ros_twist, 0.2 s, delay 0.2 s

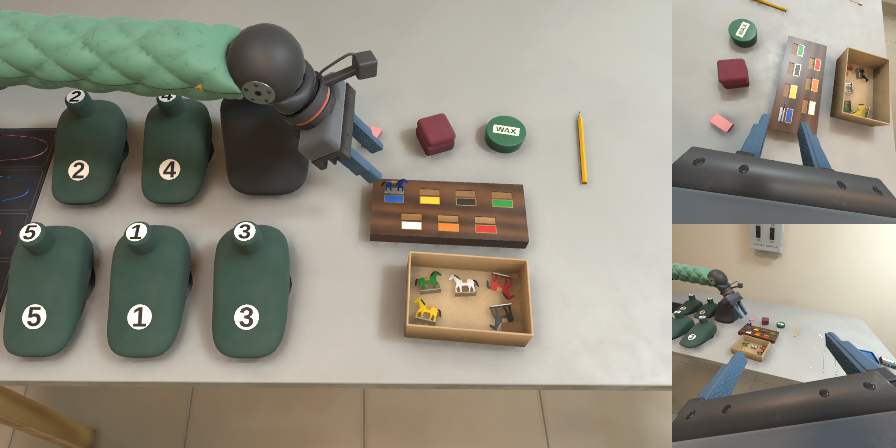R 614 -359 310, 65 73 -23, 75 -56 34, 110. L 773 163 97, 34 -47 -81, -81 -59 0, 40. Camera 401 -124 722, 36 36 -86, 65 -76 -4

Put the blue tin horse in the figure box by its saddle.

right_twist: {linear: {x: 0.000, y: 0.000, z: 0.000}, angular: {x: 0.00, y: 0.00, z: 0.00}}
right_gripper: {position: 0.110}
left_twist: {linear: {x: 0.036, y: -0.042, z: -0.086}, angular: {x: 0.00, y: 0.00, z: 0.02}}
left_gripper: {position: 0.037}
